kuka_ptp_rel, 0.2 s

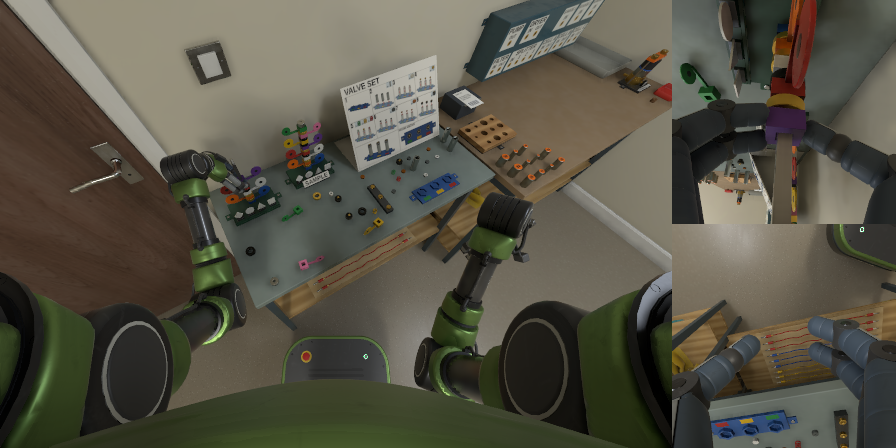R joints 20 -3 136 -29 -102 -147, 384 -390 914, 0 0 -100, -38 93 0, 38, tips 0 -28 145, 12 27 147, -12 27 147. L joints 18 16 104 13 -73 -153, 637 305 900, 27 -42 -87, 85 53 1, 21, tips 0 20 129, 12 -18 130, -12 -19 131. Torso joints 562. Base. Head 0 60. Camera 99 0 1551, 50 0 -87, 0 -100 0

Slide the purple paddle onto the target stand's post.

R: PTP_REL {A1 0.05, A2 -0.04, A3 0.06, A4 0.04, A5 0.01, A6 -0.02}
R: GRIP(37.7)
L: PTP_REL {A1 0.19, A2 0.05, A3 0.46, A4 0.11, A5 -0.51, A6 -0.05}
L: GRIP(24.1)
L: SET_thumb({thumb_x 0.0, thumb_y 4.3, thumb_z 1.1})
L: SET_index({index_x 0.0, index_y -4.3, index_z 0.2})
L: SET_middle({middle_x 0.0, middle_y -4.3, middle_z 1.3})
